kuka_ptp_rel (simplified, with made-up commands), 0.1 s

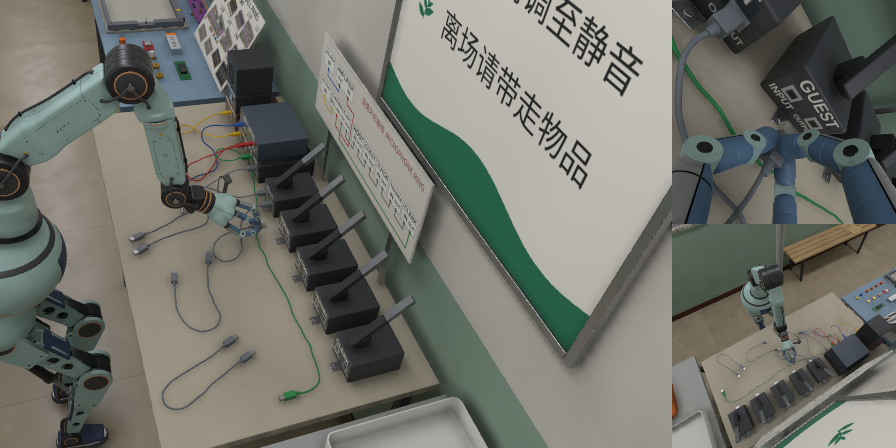R joints 6 38 126 3 -50 60, 559 -77 62, 84 -14 -53, 13 -89 44, 6, tips 0 -14 145, 3 1 140, -14 9 146. Torso joints 258. Base. Camera 128 -1348 1358, 34 64 -69, 93 -36 13

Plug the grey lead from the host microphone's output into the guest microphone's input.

PTP_REL {A1 -0.18, A2 0.81, A3 -1.30, A4 0.51, A5 0.51, A6 -0.17}
GRIP(0.0)
